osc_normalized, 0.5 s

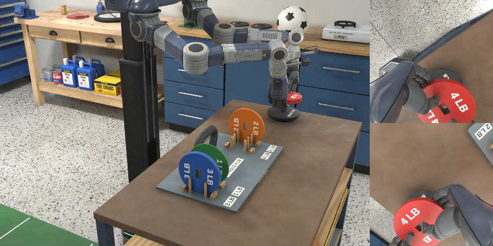R 622 -28 110, -7 80 -60, 14 -59 -79, 38, tips 15 21 124, 21 76 125, 4 72 126, -13 74 122, -28 75 109. L 612 60 97, 5 -83 -56, 3 -56 83, 19, tips 15 -31 123, 21 -65 126, 4 -64 126, -13 -67 122, -28 -60 109. Base. Camera 1057 -1612 729, -45 79 -41, 87 49 -2

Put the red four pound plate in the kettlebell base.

[0.000, -0.021, -0.037, -0.062, -0.022, 0.043, 0.53, 0.000, 0.000, 0.000, 0.002, -0.004, 0.007, 0.000, 0.000, 0.000, 0.000, 0.000, 0.000, 0.003, 0.009, 0.004, -0.009, -0.003, -0.003, 0.073, -0.007, 0.023, 0.92, -0.001, 0.009, 0.004, 0.000, 0.000, 0.000, 0.000, 0.000, 0.000, 0.000, 0.000, 0.000, 0.000, 0.000, 0.000, 0.000, 0.000, 0.000]
